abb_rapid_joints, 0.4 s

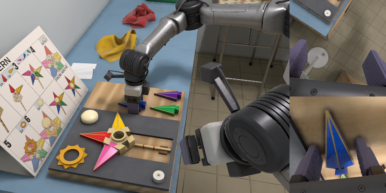R joints 79 35 -93 92 -99 81 68, 553 -166 45, 0 0 -100, -17 -99 0, 59. L joints 80 75 -49 123 -60 85 -22, 391 290 349, 14 -56 -82, -97 -25 0, 94. Torso joints 298. Base. Camera 500 608 713, 2 -77 -63, -100 -3 0
T_ROB_R: MoveAbsJ [79.0,34.9,-92.8,92.3,-99.4,81.4,68.1], vmax, fine, tool0;
T_ROB_R: g_MoveTo 58.6;
T_ROB_L: MoveAbsJ [79.7,74.7,-49.1,122.9,-60.4,85.0,-22.0], vmax, fine, tool0;
T_ROB_L: g_MoveTo 94.0;
Set_torso [298.2];
Set_base [0.0,0.0,0.0];

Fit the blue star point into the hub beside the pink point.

T_ROB_R: MoveAbsJ [79.0,34.9,-92.7,92.3,-99.4,81.5,68.1], vmax, fine, tool0;
T_ROB_R: g_MoveTo 18.7;
Set_base [-0.1,0.0,0.0];
